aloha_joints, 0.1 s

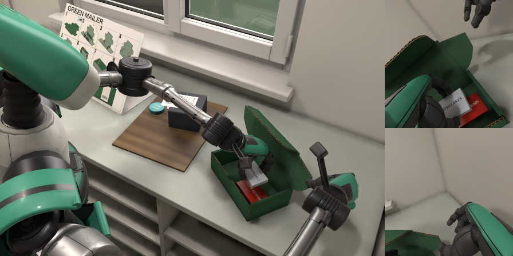R joints 117 63 -115 94 106 -24 49, 644 -216 969, 14 71 -69, 98 -19 0, 24, tips 15 19 124, 15 74 126, 6 43 74, -10 40 66, -21 39 59. L joints 86 14 -83 92 37 -85 77, 566 -64 876, 7 1 -100, -100 0 -7, 45, tips 15 -16 124, 23 -76 125, 6 -76 125, -10 -43 56, -22 -42 51. Torso joints 199. Base. Camera 136 -596 1618, 31 68 -66, 91 -41 1
[1.509, 0.239, -1.446, 1.598, 0.641, -1.481, 1.346, 0.47, 0.015, -0.016, 0.124, 0.023, -0.076, 0.125, 0.006, -0.076, 0.125, -0.010, -0.043, 0.056, -0.022, -0.042, 0.051, 2.044, 1.107, -1.999, 1.637, 1.851, -0.420, 0.854, 0.25, 0.015, 0.019, 0.124, 0.015, 0.074, 0.126, 0.006, 0.043, 0.074, -0.010, 0.040, 0.066, -0.021, 0.039, 0.059, 0.199, 0.000, 0.000, 0.000]

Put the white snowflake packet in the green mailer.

[1.458, 0.207, -1.455, 1.498, 0.651, -1.422, 1.311, 0.31, 0.016, -0.033, 0.121, 0.023, -0.066, 0.124, 0.006, -0.067, 0.123, -0.010, -0.043, 0.056, -0.021, -0.041, 0.052, 2.045, 1.109, -1.999, 1.639, 1.851, -0.420, 0.855, 0.25, 0.015, 0.020, 0.124, 0.015, 0.074, 0.126, 0.006, 0.043, 0.074, -0.010, 0.040, 0.066, -0.021, 0.039, 0.059, 0.199, 0.000, 0.000, 0.000]
